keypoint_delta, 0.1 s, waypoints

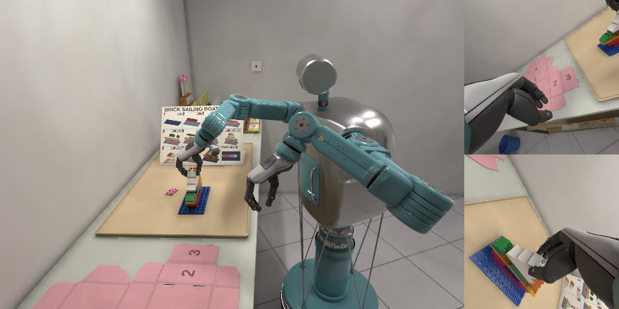R -176 476 954, 1 96 28, -100 1 -1, 26, tips 18 25 125, 21 66 125, 4 65 126. L 59 417 638, 0 100 0, 96 0 29, 16, tips 15 -31 124, 21 -62 125, 4 -63 126. Base. Camera 617, -2 40 92, 100 5 0

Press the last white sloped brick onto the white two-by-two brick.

R500500500505499500496499500t500499500i501501500m500502500 L500500500496500499505500502t501500500i500501500m500500500 B500499500
